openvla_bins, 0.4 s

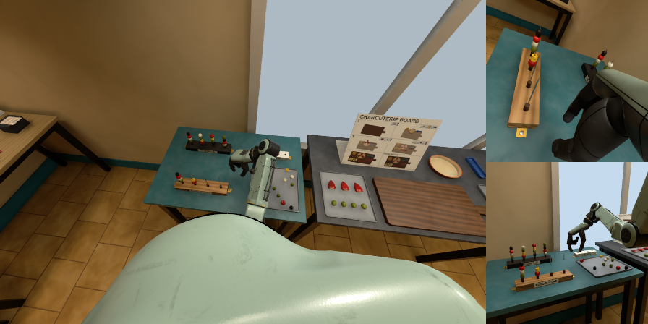R -25 50 908, -8 65 76, -83 -47 31, 17, tips 19 31 149, 20 82 150, 8 52 90, -13 48 79. Base. Camera 927, 0 -56 -83

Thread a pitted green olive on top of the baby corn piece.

199 148 136 127 127 126 37 128 128 128 128 128 128 128 128 128 128 128 128 128 128 128
